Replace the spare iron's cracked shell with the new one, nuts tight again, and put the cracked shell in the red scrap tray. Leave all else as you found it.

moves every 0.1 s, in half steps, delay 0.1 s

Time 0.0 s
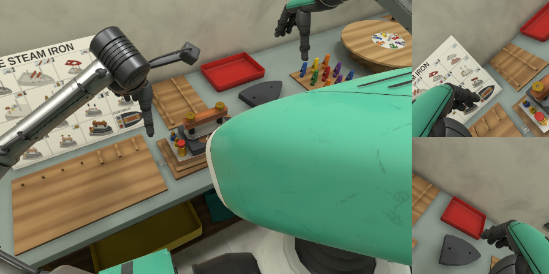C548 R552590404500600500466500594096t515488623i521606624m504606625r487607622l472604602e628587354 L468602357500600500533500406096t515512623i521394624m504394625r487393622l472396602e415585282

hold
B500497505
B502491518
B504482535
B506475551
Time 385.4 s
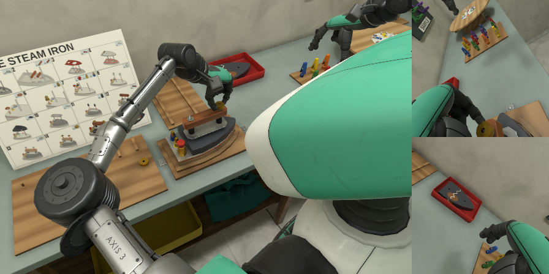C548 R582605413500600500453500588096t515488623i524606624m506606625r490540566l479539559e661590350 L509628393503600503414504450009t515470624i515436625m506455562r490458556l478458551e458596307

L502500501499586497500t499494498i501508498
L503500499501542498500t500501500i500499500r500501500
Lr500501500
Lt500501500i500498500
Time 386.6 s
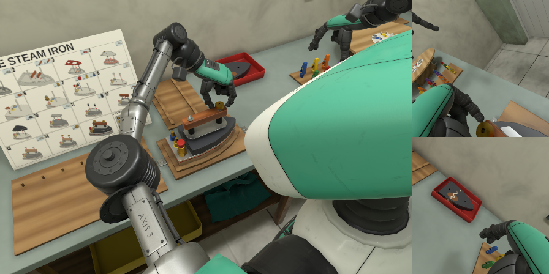C548 R582605413500600500453500588096t515488623i524606624m506606625r490540566l479539559e661589350 L510628393505600501400505493018t515476624i515430625m506457568r490459559l479460553e466595314

L496498499500402500500m500500502r500501504
L498496495501396498500m500500502r500500502l500500502e428472433
L501498496501400498500r500500502l500500502
L503498499503402499500m500500502
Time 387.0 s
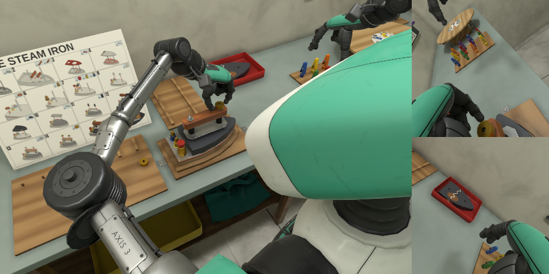C548 R582605413500600500453500588096t515488623i524606624m506606625r490540566l479539559e660590350 L509628393503600503426504433018t515476624i515430625m506457571r490460564l478461556e452591301

L503496499503404499500m500500502l500500502
L501498498500404500500m500500502r500500501e508460501
L501498498500396500500e523492525
L502500501500388500500l501500501
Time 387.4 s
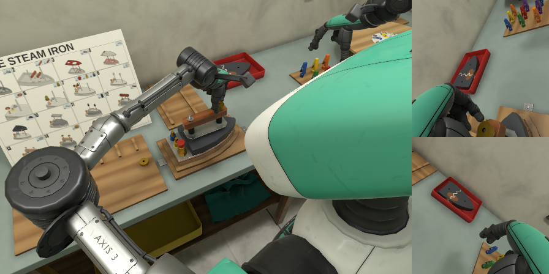C548 R582605413500600500453500588096t515488623i524606624m506606625r490540566l479539559e661589350 L509628392500600504494504400018t515476624i515430625m506457574r490460566l478461559e452583300

L502500501500382500500
L499498502500378500500
L500498500499376502500e597484569
L503500499499376502500t500498500i500503500e611482566
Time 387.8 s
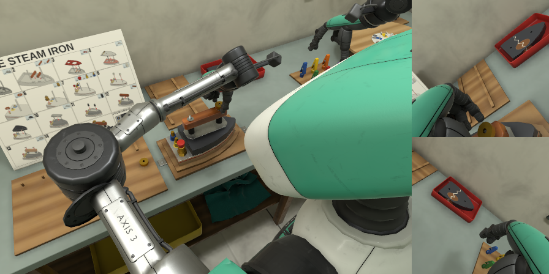C548 R582605413500600500453500588096t515488623i524606624m506606625r490540566l479539559e660589350 L509628393498600504563504423018t515476624i515430625m506457574r490460566l479461559e467580312

L503500497497376501500t500496500i500504500
L503500497497388501500i500504500
L504502495496430501500t501501500i500504500
L503500497497472501500t500502500i500504500
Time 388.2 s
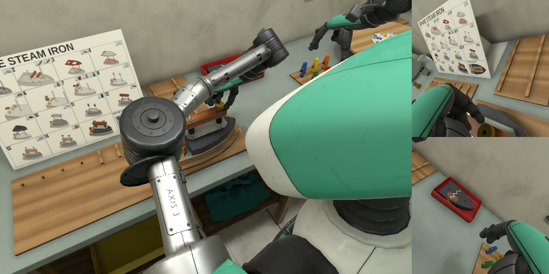C548 R582606413500600500453500588096t515488623i524606624m506606625r490540566l479539559e661589350 L509628393495600501600505492014t515474624i515433625m506457574r490460566l479461559e487582322

Li500504500
Lt500497500i500502500
L501500498t501490499i501507498m500500499r500500498l500500499
Lt501484497i502512496m500500497r500500497l500500497
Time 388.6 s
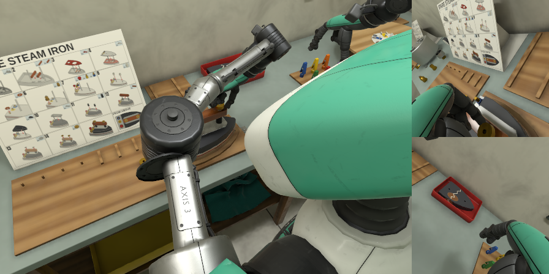C548 R582605413500600500453500588096t515488623i524606624m506606625r490540566l479539559e661589350 L509628392495600500600505498013t515475624i515437626m506457574r490460566l479461559e488582322

Lt501484496i502515495
L500500500500514500500t501483495i502517494m500500497r500500497l501500497e487490494
L497500501500558500500m500500497r500500497l501499498
L497498501500600500500m500500497l501499498
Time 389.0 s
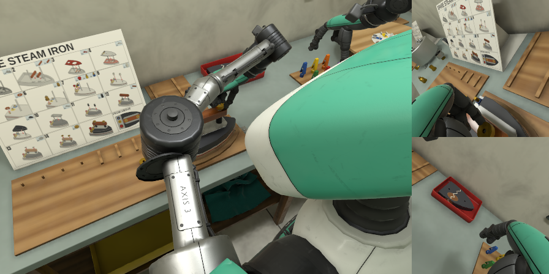C548 R582605413500600500453500588096t515488623i524606624m506606625r490540566l479539559e661589350 L509628393495600501598505481009t515471624i515438625m507457570r490460562l479460555e483580321

L498498499500620500500m500500497r500500497l500500498e389484443
L498498499500624500500
L500500500500624500500m500500497r500500497l500500498e398508429
L500498500501622498500
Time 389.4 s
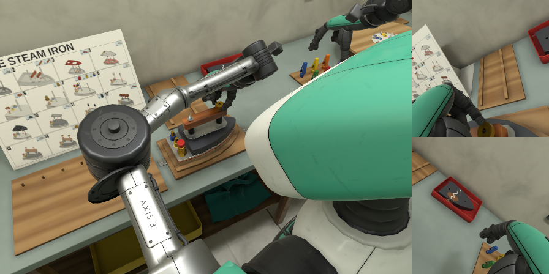C548 R582606413500600500453500588096t515488623i524606624m506606625r490540566l479539559e660590350 L509628393496600503558505419009t516471624i515438625m507456567r491460560l479460554e462579308

L500500500501616498500m500500497r499499498l500499498e431530442
L500500500501610498500e451526453
L500500500501602498500
L500500500501598498500t501485496i503517495m500499499r500499499l500499499
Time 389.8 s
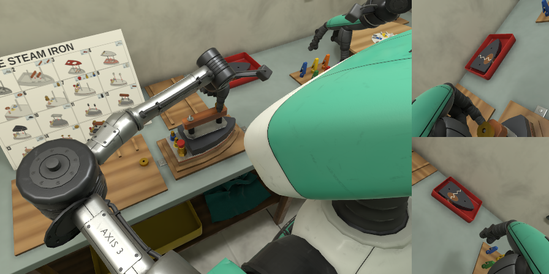C548 R582605413500600500453500588096t515488623i524606624m506606625r490540566l479539559e661589350 L509628393500600504482504402009t516471624i515437625m507456564r490459557l479459552e451584299

L500500500501596498500
L500500500501598498500e517544525
L500502500501598498500i503518494r500499499
L500502500500602500500
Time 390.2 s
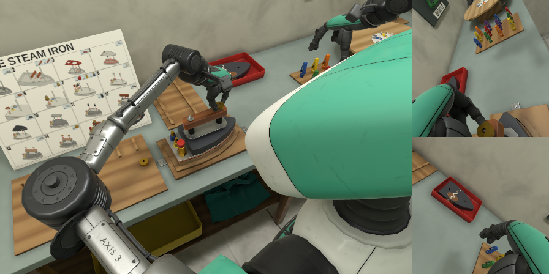C548 R582606413500600500453500588096t515488623i524606624m506606625r490540566l479539559e661589350 L509628393503600503418505442009t515470624i515437626m507456563r490458556l478458551e454594304

L502502501498608499500t501487496e587510572
L503502499499586497500t500494499i501509498
L503500499501544498500t501500500i500499500
Lt501500500r500501500
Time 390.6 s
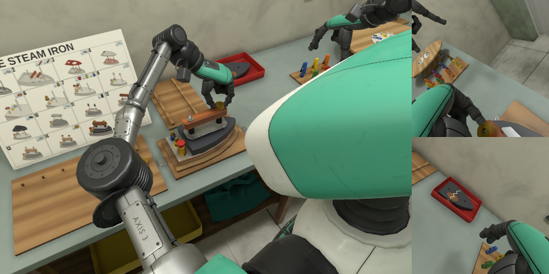C548 R582606414500600500453500588096t515488623i524606624m506606625r490540566l479539559e661589350 L510628393506600501400506494010t515472624i515437626m507456563r490458556l478458551e468595315

Lt500500499i500497500
Lt500501500i500498500
L500500500t500503500i500497500
Lt500505500i500495500m500502503r500501504l500500503
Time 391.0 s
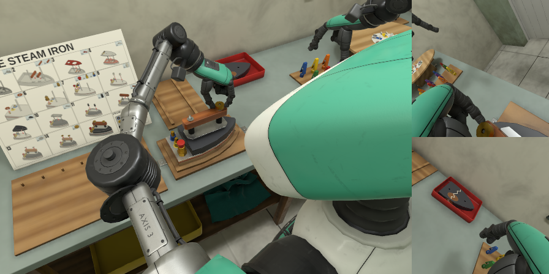C548 R582605413500600500453500588096t515488623i524606624m506606625r490540566l479539559e661589350 L510628393506600501400506496014t515473624i515434626m507456563r490459556l478458551e468595315

Lm500501507l500501503
Lt500502500m500502507r500501507l501502506
Lm499500506l500501503
L500500500499472502500m499499505r500500504
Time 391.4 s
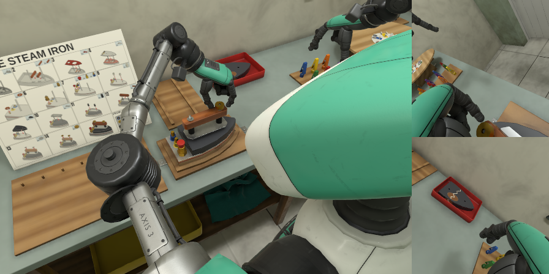C548 R582605413500600500453500588096t515488623i524606624m506606625r490540566l479539559e661589350 L510628393506600501400506495019t515478624i515430626m507458570r490460562l479460555e468595315

L498500499499428502500l500500502e429500448
L496500499500400500500r500500502
L497496497503396499500
L501496496503400499500l500500501e449456444
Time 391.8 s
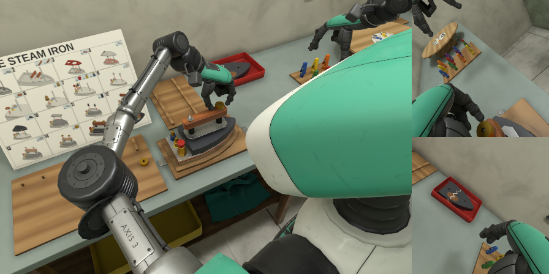C548 R582605413500600500453500588096t515488623i524606624m506606625r490540566l479539559e661589350 L509629393503600502415504448020t515477624i515429626m506456574r490460565l478460558e454593304

L503496499503402499500l500500501
L503498499503404499500
L503498499501404498500e508460501
L501498498500398500500l500501501e520494522
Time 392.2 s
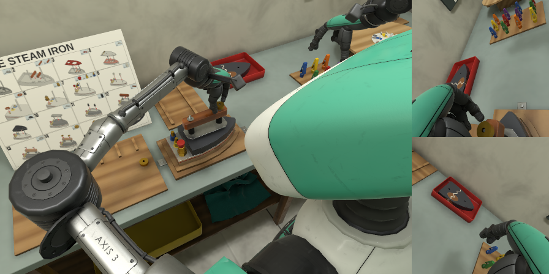C548 R582605413500600500453500588096t515488623i524606624m506606625r490540566l479539559e661589350 L509629393501600505468505405020t515477624i515429626m506456574r490460566l478460559e451582299

L500498500500390500500
L502500501500382500500l501501501
L502498501500378500500e583474567
L502498501499376502500
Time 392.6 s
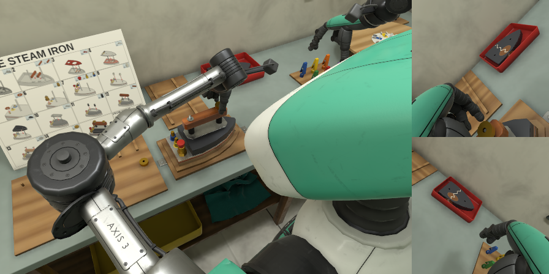C548 R582605413500600500453500588096t515488623i524606624m506606625r490540566l479539559e661589350 L509629393498600504554504416020t515477624i515429626m506456574r490460566l479461560e462580309

L500498500499376502500t500497500i500504500e608492567
L501502498497376501500t500492500i500506500
L503500497497386501500t500493500
L506500496497428501500t501501500i500506500
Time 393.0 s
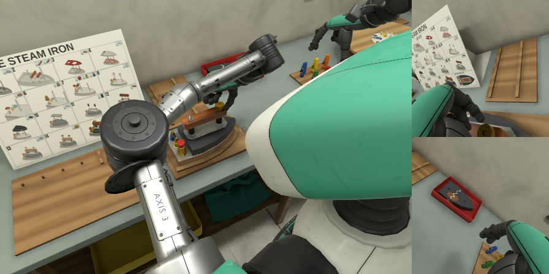C548 R582605413500600500453500588096t515488623i524606624m506606625r490540566l479539559e660589350 L509628393495600502599505485014t514474625i516434626m506456574r490460566l479461560e484581321

L501500496497472501500t501498499i500503499
Lt501493498i501508497m500500499r500500499l500499498
Lt501485496i502513495m500500497r500500497l500500497
Lt501483495i502515495
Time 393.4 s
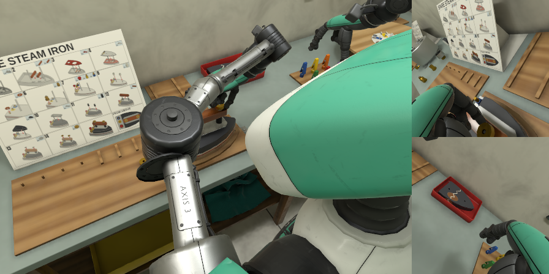C548 R582605413500600500453500588096t515488623i524606624m506606625r490540566l479539559e661589350 L509628393495600500600505497011t516473624i516438625m506456573r490460565l479461559e487582322

Li502513496m500500497r500500497l501500497
L500500500500530500500m500500497r500500497
L497498501500578500500i502514495m500500497l501499498e428480471
L496498499500610500500t501486496m500500497r500500497l500500498
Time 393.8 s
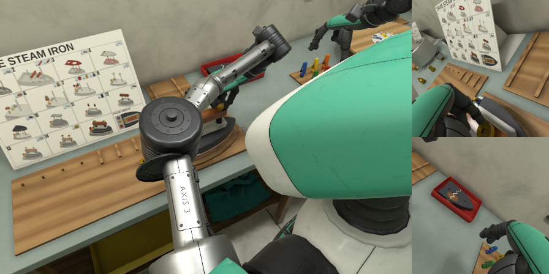C548 R582606413500600500453500588096t515488623i524606624m506606625r490540566l479539559e661589350 L509629393495600501598505483010t515471623i516437625m506456569r491460561l479461555e481581320

L496498499500622500500e390486439
L498498499500624500500m500500497r500500497l500500498
L500498500500624500500e405514431
L500500500501618498500m500500497r499499498l500499498
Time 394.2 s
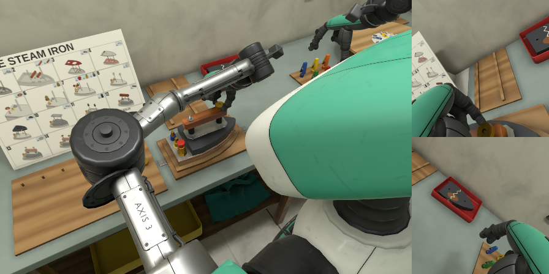C548 R582606413500600500453500588096t515488623i524606624m506606625r490540566l479539559e661589350 L509629393496600504551505414010t516472624i516438624m506456566r491460558l479461553e460580307

L501500498501614498500e439528445
L501498498501608498500m500499498l500499499
L500498500501602498500r500498499l500499499e476534479
L498500499501596498500
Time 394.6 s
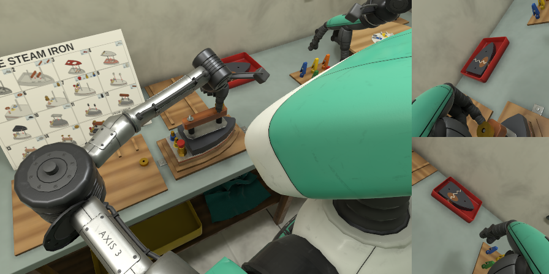C548 R582606413500600500453500588096t515488623i524606624m506606625r490540566l479539559e661589350 L509629393500600504467504406010t516471623i516437625m506455563r490459557l478459552e451586299

L497500501501596498500
L499500502499600497500e528542535
L500500500499604497500
L500500500499608497500
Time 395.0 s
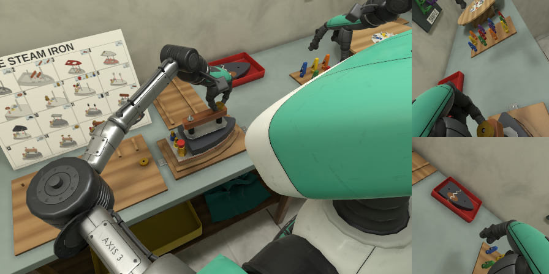C548 R582605413500600500453499588096t515488623i524606624m506606625r490540566l479539559e661589350 L509629393503600503414504449010t516471623i516437625m506455563r490458556l478459551e456595305

L502502501499602497500t500491498i501511497r500499500
L503500499499566497500t500498499i500503499r500499500
Lt500501500i500499500r500501500
Lt500501500i500498500r500501500
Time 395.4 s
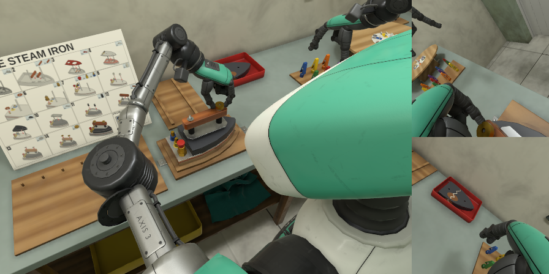C548 R582606413500600500453500588096t515488623i524606624m506606625r490540566l479539559e660589350 L510628393506600501400506495011t516472624i515436625m506455563r490457556l478459551e468596315

Lt500501500i500498500
Lt500502500i500498500
hold
hold
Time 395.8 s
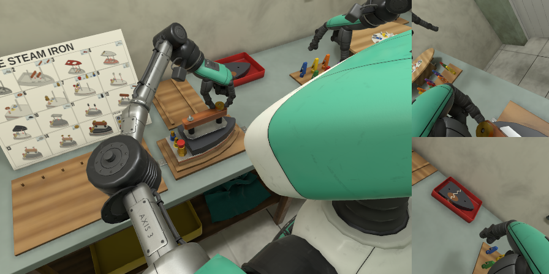C548 R582605413500600500453500588096t515488623i524606624m506606625r490540566l479539559e660589350 L510629393505600501400505495014t516474624i515433625m506455563r490458556l478459551e468596315

L500500500500490500500t500502500i500498500m500501505r500500503l500500503e488494492
L497500501499452502500m500502507r500501504l500501503e449494463
L496498499499412502500t500502501i500498501m500501507l500502506
L498498495503396499500m500500505r500501506
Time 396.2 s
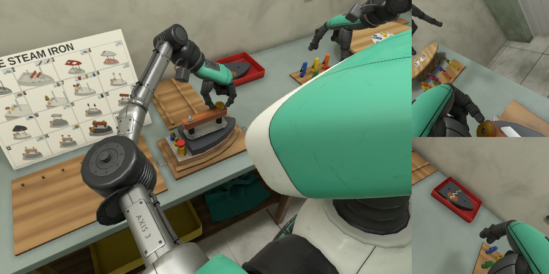C548 R582606413500600500453500588096t515488623i524606624m506606625r490540566l479539559e661589350 L510629393504600501404504474016t516475624i515431625m506457568r490459559l478459554e459595309

L499496496503398499500i500499500m500499503l500500503
L501496498503402499500m500500502r500500504l501500502e461450453
L503496499503404499500m500500502
L503498499501404498500m500500502r500500501
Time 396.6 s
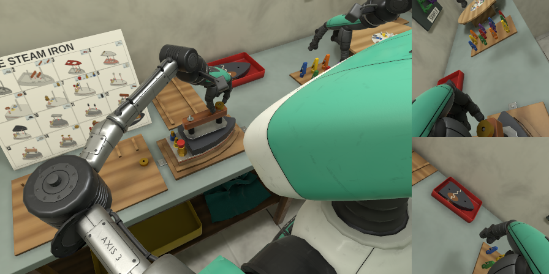C548 R582605413500600500453500588096t515488623i524606624m506606625r490540566l479539559e661589350 L509629393501600504452504412018t516477624i515430625m506457572r490460565l479461558e450586299

L503500499501400498500l500500501e514484513
L500498500500392500500r500500501l500500501e529502533
L500498500500384500500
L499498502502380501500
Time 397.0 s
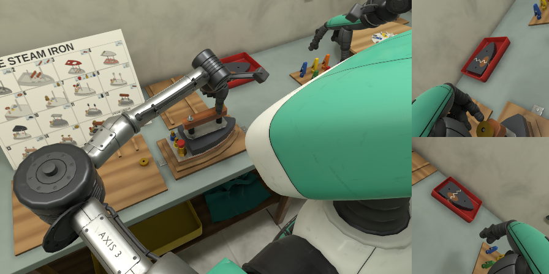C548 R582606413500600500453500588096t515488623i524606624m506606625r490540566l479539559e661589350 L509629392499600504525504403019t516477624i515429625m506457574r490460566l479461559e456583304

L502498501499378502500e592476570
L503500499497376501500t500499500i500499500e606480568
L503500499497376501500t500495500i500505500e614490563
L503500497497376501500i500510500
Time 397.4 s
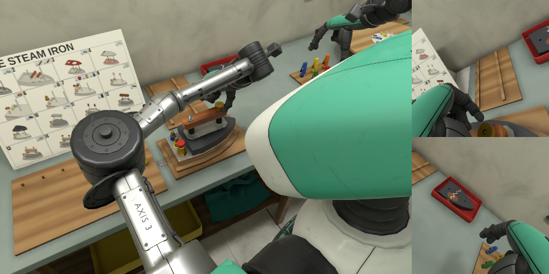C548 R582605413500600500453500588096t515488623i524606624m506606625r490540566l479539559e661589350 L509629393497600503585504447018t516476624i515429625m506457574r490460566l479461559e475579317

L504500495497406501500t499498500
L503500497497454501500t501495499i500500499
L501500498497488501500t501490497i501504497m500500498r500500497l500500498
Lt502484495i502510496m500500497l501500497
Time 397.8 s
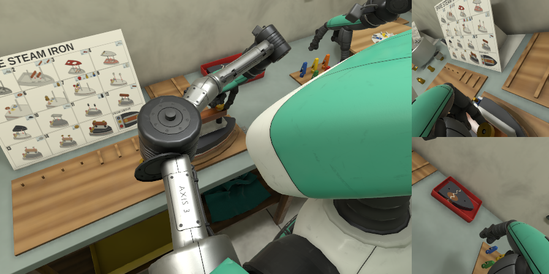C548 R582606413500600500453500588096t515488623i524606624m506606625r490540566l479539559e661589350 L509628393495600500600505497013t515473624i515435625m506456574r490460566l479461559e487582322

Li502511497
L498500499500530500500t501484496i502512497m500500497r500500497l501499497
L496498501500576500500m500500497e424476468
L494498500500610500500i501513496m500500497r500500497l500500498
